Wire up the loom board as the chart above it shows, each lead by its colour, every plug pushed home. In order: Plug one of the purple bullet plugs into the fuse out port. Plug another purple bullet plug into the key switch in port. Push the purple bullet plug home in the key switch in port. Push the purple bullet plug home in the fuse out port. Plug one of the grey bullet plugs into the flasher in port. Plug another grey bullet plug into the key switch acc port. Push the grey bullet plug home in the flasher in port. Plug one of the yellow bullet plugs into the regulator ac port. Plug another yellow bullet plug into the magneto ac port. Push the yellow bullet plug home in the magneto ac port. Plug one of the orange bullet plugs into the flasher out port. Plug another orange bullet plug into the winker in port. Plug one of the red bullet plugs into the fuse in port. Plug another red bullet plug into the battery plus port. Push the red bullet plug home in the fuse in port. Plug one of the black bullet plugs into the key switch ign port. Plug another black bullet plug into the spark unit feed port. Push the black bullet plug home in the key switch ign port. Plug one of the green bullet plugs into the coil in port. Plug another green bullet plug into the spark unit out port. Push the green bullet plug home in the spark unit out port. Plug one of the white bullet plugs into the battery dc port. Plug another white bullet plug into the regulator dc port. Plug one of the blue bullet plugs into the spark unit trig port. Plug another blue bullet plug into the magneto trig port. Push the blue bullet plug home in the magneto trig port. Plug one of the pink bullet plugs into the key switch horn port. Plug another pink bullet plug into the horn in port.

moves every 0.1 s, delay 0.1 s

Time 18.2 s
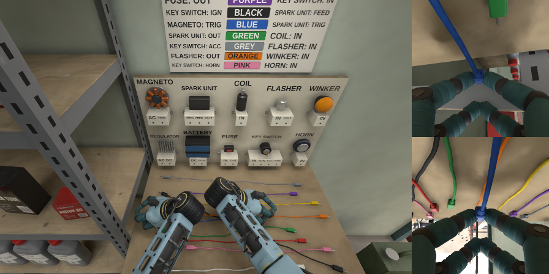C541 R550657334578562511486500599005t519490629i519511631m481504631r481496631e547618262 L445657331426562526467500406006t519509630i519487630m481495630r481505630e452623247 E500541

Rt500532478i500454458m500456454r500544454
Rt500532477i500454457m500455452r500545452
Ri500453455m500455451r500545451 L499500499
Rt500533476m500454450r500546450 L499500498
R499499499
hold
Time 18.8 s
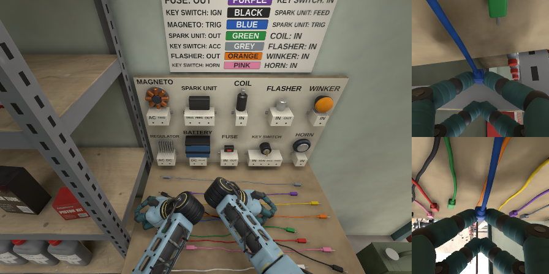C541 R550657333578562511486500599004t519490629i519511630m481504631r481496631e547618262 L445657330426562526467500406006t519509630i519487630m481495630r481505630e452623247 E500541

hold
hold
R500494497499494504500 L502490497499506498500
R499488494496487508500e506510479 L504479493497512496500
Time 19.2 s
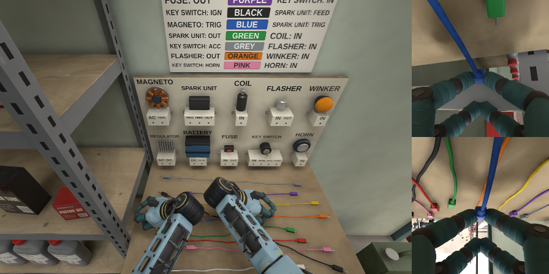C541 R550657333578562511486500599004t519490629i519511631m481504631r481496631e547618262 L445657330426562526467500406006t519509630i519487630m481495630r481505630e452623247 E500541

R499480490494479513500e505514466 L507466488496521493500
R500475487492474516500e508514464 L509459482495527492500t499482491i501529483m500526482r500474482
R500471486491471518500 L511462476495532493500t499478488i501534478m500531477r500469477
R499472483491470518500 L512470471496534495500t500475485i501538473m500535472r500465472
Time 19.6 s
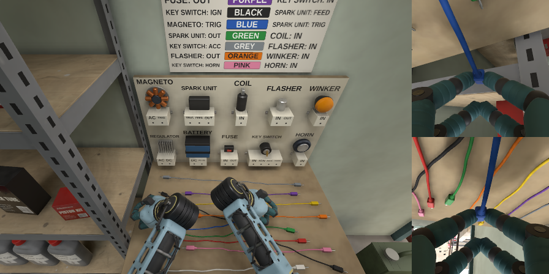C541 R549651331565573522465503594004t519490629i519511631m481504631r481496631e549622252 L448648327438568538447500415006t519509630i519487630m481495630r481505630e447625239 E500541

R497473472491470517500 L514482465498534497500t500472482i501541467m500538466r500462466
R495477458492471515500 L514493459500534499500t501469479i501544462m500541460r500459460
R493484440494478511500 L512511455504531502500t500467476i501546457m500543455r500457455
R493495428497486505500 L510526455508527504500
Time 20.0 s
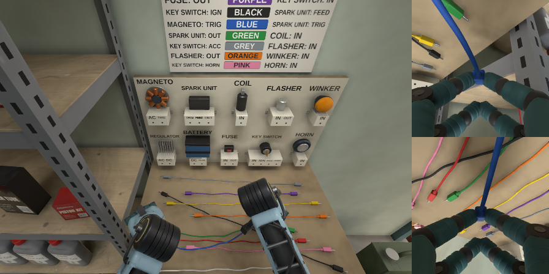C541 R548642323538587532433501574004t519490629i519511631m481504631r481496631e556625241 L452640316461572557418500443005t518509630i519488630m481496630r481505630e435625224 E500541

R496515427501496498500 L505534465509518505500
R499534435505504493500 L501533477509509504500t500471481i501543464m500539463r500461463
R501549453509514488500 L500523490506503503500t501476486i501537473m500534472r500466472
R502552470512521485500 L501512496503501501500t501481490i501531481m500528480r500472480
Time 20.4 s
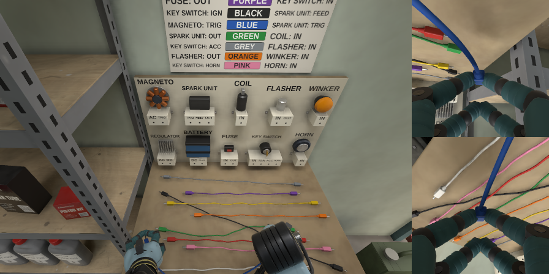C541 R547645300533587537426500567004t519490629i519511631m481504631r481496631e565624219 L455649305473564572406500465005t518509630i519488630m481496630r481504630e419618210 E500541

R500545484513526482500 Lt500484493i501526486m500523485r500477485
R497534491513527481500 Li501526485
R495522495511523483500e464504510 Li501526485
R496514497508517487500e466501506
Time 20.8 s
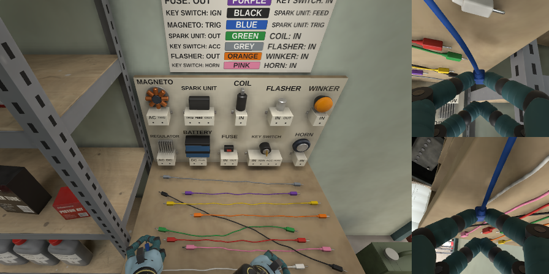C541 R547661291560572535448501586004t519490629i519511631m481504631r481496631e561622212 L455652304473562574406500466006t518510630i519488630m481495630r481505630e417617208 E500541

R498507498504510493500e477499502
Re489499500
hold
hold
